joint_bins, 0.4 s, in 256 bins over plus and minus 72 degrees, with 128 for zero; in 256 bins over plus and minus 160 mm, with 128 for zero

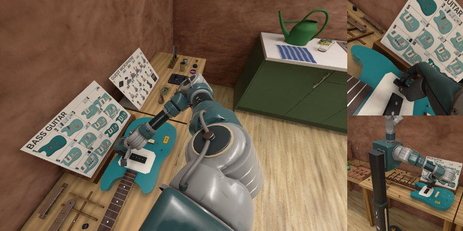R joints 53 56 -100 109 10 -41 77, 461 -143 74, 3 4 -100, 95 30 4, 7, tips 17 34 124, 25 57 125, 7 56 125, -10 43 56, -22 42 51. Torso joints 855. Base. Head -57 53. Camera 94 -68 768, 33 -51 -80, -84 -54 0

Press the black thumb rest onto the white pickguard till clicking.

128 128 128 128 128 128 128 33 126 101 140 131 144 134 130 142 135 128 128 128 128 128 128 128 128 128 128 128 128
